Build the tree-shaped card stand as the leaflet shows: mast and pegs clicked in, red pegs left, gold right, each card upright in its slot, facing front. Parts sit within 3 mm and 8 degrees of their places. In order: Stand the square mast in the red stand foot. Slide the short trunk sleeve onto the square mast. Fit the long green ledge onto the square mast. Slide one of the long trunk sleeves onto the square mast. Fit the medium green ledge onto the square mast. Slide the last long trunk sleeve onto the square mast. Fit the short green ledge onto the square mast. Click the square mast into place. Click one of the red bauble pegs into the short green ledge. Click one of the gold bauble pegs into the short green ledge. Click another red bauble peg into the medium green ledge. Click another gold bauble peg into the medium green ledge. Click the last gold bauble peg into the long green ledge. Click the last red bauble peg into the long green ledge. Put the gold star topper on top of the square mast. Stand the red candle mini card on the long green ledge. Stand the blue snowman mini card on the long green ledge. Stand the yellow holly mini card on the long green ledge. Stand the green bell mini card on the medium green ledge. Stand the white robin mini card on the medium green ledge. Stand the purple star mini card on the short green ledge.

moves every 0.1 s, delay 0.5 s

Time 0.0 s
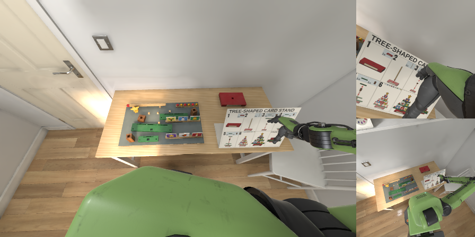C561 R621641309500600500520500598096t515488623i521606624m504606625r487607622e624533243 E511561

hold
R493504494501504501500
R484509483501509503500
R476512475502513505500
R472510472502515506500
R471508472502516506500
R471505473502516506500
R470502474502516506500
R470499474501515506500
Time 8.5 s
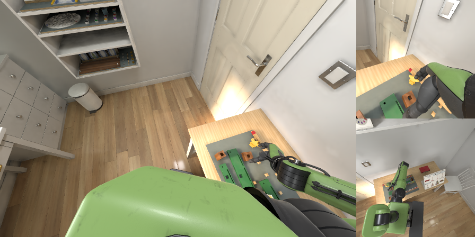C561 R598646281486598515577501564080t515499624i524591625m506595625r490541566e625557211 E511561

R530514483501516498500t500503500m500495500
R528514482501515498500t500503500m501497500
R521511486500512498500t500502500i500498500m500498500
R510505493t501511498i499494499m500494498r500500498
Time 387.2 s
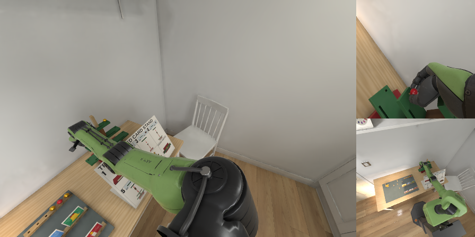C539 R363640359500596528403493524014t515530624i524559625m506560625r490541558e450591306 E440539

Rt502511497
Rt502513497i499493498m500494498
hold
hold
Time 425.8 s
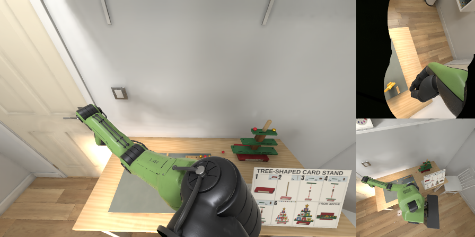C539 R411629358546576545432563463000t515541624i524550625m506550625r490541560e459600311 E440539

Rt500502499i499500500m500498499
Rt500492502i501512503m499493493
Rt500475504i499531504m499487477r500500502
Rt499465502i494547500m500490460r500500504
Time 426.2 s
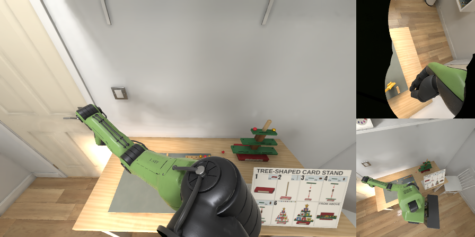C539 R411629358546576545432563463000t515541624i524550625m506550625r490541560e459600311 E440539

Rt501461498i492541496m501500459r500499505
Rt500469496i493525495m501506474
Ri496511497
Rt500490498m500502497
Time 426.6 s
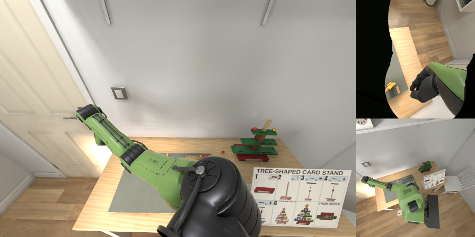C539 R411629358546576545432563463005t515533626i525563628m505543616r490541561e459600311 E440539

hold
R506506501500499499500t500509501i499493501
R518518505500498496500t500515501i500488501
R531528508499496492500t500515501i500488501
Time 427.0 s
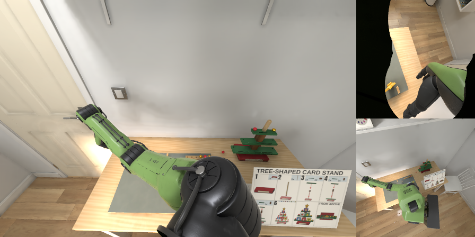C539 R411629358546576545432563463067t515491624i516604624m506543575r490540566e459600311 E440539

R539531508499494490500t500511500i500494499
R543530508498493489500t500512500i500493499
R545528507497491488500t500513500i500491500
R546527508497489488500t500511500i500489500
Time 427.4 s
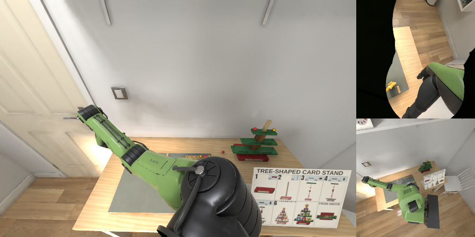C539 R414632359548575546434565462058t515497625i515597626m506544574r490540566e461602311 E440539

R547526510498487489500t500510500i500489500
R547525512498486489500i500489500
R547522512498485489500t500502499i500496499
R547520511497485489500i500497500
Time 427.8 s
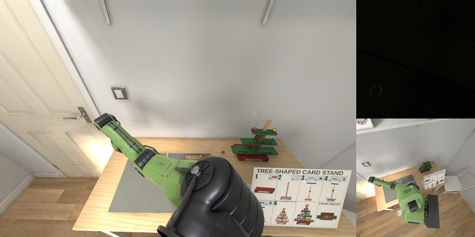C539 R432645362554568549450573454037t515512625i515585626m506544574r490540566e472611312 E440539

R546517510497485489500t500501499i500496499
R547515509497485488500t500507499i500491499m500500498r500501499
R548514508497486488500t500499501i500499500m500500501r500500501
R549512508497487488500t500503500i500497500m500500499r500500499
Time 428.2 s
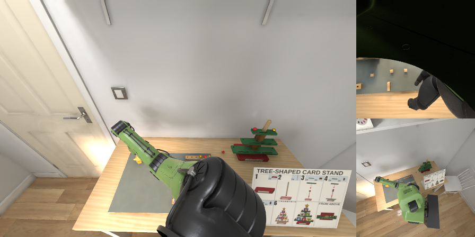C539 R452656367554561558474578443022t515522625i515573626m506544574r490540566e486619313 E440539

R551510507497487487500t500498501i500503501m500500501r500500501
R553508505496487486500
R554506503496488486500
R554503502497489485500
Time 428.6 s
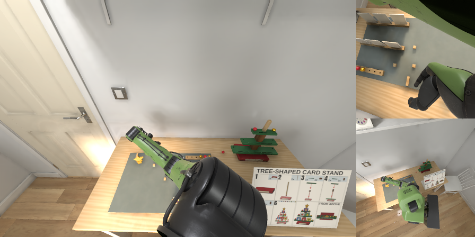C539 R472662371549555567500577437016t515525624i515568625m506543573r490540565e501624314 E440539

R554501501497490485500
R554499500497490485500
R555497498497490484500
R554494496497491484500
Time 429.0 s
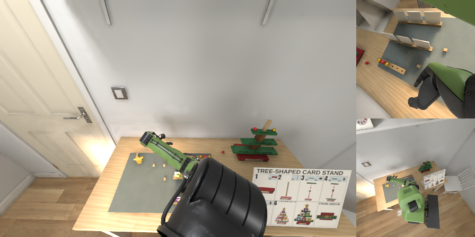C539 R494666374546549574528571435019t515523624i516571626m506543574r490540566e519625314 E440539

R554492494498491484500
R553491492498492484500
R552489490498492483500
R551488488498493483500
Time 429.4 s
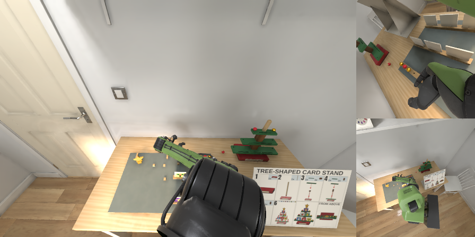C539 R518666374544542579553559439019t515523625i516571626m506543574r490540566e538622313 E440539

R551487486498493483500
R549486484497493484500
R547484482496492484500
R542483482495491484500
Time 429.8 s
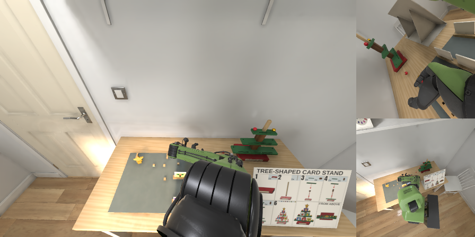C539 R540662371543534584573541446019t515523625i516571626m506543574r490540566e557614312 E440539

R536482484494491485500
R528484487492492485500
R521486490491492486500
R514490493492493489500
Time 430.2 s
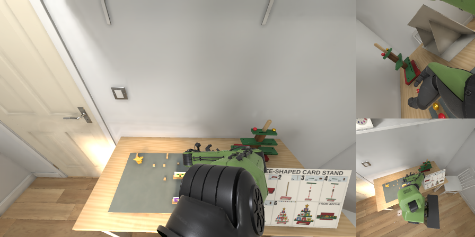C539 R562655365540527587587519454019t515523625i516571626m506543574r490540566e572600311 E440539

R506495497
hold
hold
hold
